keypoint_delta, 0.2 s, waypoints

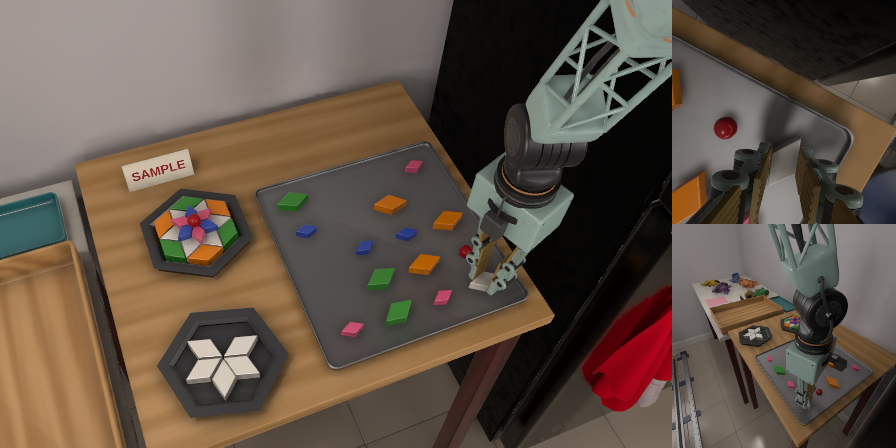R 296 988 626, 0 100 0, 68 0 -74, 26. Camera 1026, 3 81 59, 100 -4 0

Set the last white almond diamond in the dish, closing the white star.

R499491499501500497497500505
